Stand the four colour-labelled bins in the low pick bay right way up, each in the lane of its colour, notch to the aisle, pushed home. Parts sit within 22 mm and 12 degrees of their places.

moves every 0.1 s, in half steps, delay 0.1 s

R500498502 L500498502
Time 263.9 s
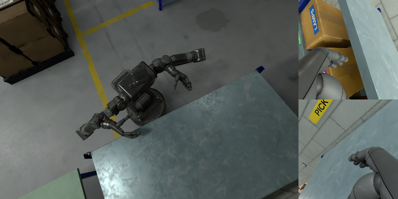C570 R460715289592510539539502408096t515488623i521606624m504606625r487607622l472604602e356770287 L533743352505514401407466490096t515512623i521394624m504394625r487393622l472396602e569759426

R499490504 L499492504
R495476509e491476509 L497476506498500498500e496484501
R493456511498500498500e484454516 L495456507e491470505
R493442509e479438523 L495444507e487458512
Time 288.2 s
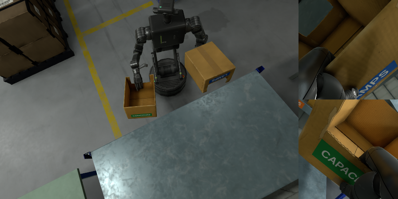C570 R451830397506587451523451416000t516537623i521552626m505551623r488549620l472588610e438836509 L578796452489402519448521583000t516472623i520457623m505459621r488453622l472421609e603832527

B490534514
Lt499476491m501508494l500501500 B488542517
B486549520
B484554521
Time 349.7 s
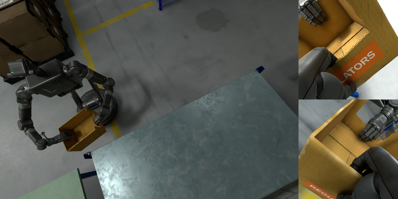C570 R277840286519598503578483561046t515508624i520570626m504569625r487573623l471600605e189810310 L343854323491599490589512543000t516463623i518448624m504450624r488452621l473450608e367827410

R498404500t500486500i501520500m500519501r501514499
R498400498t500495501i501513500m500513500r500512499 L501496504498498502500
R486408482492500497500t500501501r500507500l500502499 L507494511496490502500i502518492r500503498l500499500
R471426463485504494500t500504501 L517492520492478503500
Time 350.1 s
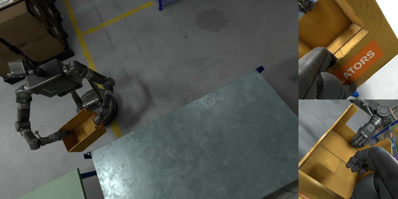C570 R276823286520598502578483561078t515496624i521589626m504588626r488588621l472603603e189803305 L344854324491599490589513545000t516463623i518448624m504450624r488452621l473450608e367827411

R457448451483514490500t500505500 L524486531488466503500
R455464445482528484500t500505500 L531484540487456506500
R468472442479546474500t500504500 L536482546485450508500e469508603
R487470443476558467500 L538482548483446506500
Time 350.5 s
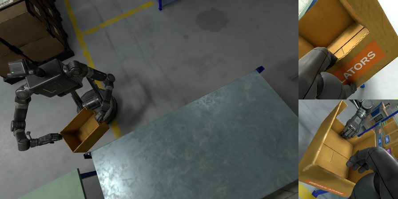C570 R268812272530594483586481547073t515502625i521590626m504590625r487591622l472604602e178800309 L350851331493598479570519568000t516463624i519448625m504450624r487451621l473448608e364828429

R494466452479560464500 L536482546483446506500
R493462463486558466500 L538482544485448506500t502469485i500517492
R491464473494558467500 L539478539485450506500
R489466479500556466500 L541474537485448506500e419510559
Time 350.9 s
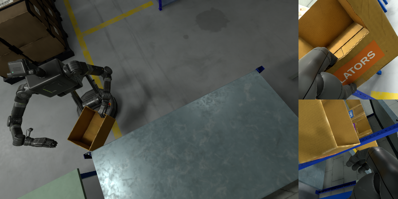C570 R267804263538582458592462510073t515503625i521590626m504590625r487591622l472604602e168801319 L358847340500595467539530587000t516463624i522449625m504450624r487451621l473448608e353828447

R488476483506556469500e489532544 L546466530482446504500i497515493m501507497
R486486488513556472500l500499501e513554541 L549458522482444504500
R487498490517558476500l500498501e539574539 L552450514484446504500t501468485i496514494
R485508490522560479500l500497502e561584537 L553446507484448504500i493512494m500507496
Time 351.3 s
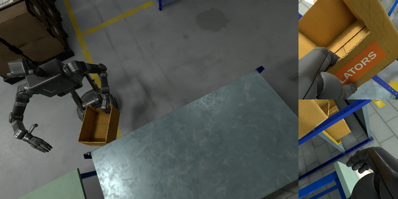C570 R264801260537578450581446476072t515503625i521590626m504590625r487591622l472604603e169811328 L367840345510591460507540592000t517464624i527449625m505450625r487450621l473447609e336832452

R483520492528564482500l500497502 L549450504484452504500
R483530494529562486500l500497502 L539460503486460504500i495515493l501501500e464518470
R487528496523550491500l501496502 L529468502490472503500t501470485i498518491l500500501e486508484
R494520497516532496500l501496502 L520478501494482501500e497502492
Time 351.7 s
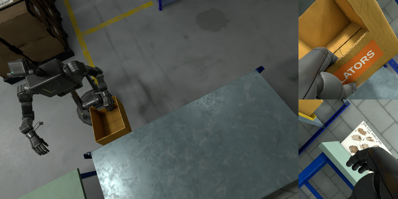C570 R260805259525583451554446436072t515503625i521590626m504590625r487591622l472600605e184826333 L377831346521588457477547585000t518463624i526447626m504450624r487452621l474448609e328836446

R498510498510516501500 Li493516492l499500500e496500499
R500506500l500497501 L502496500496496499500r502505498l501502499
Rl500497501 Li499518492l500502499
Rl500497501 Li502519491r501503499l500501500
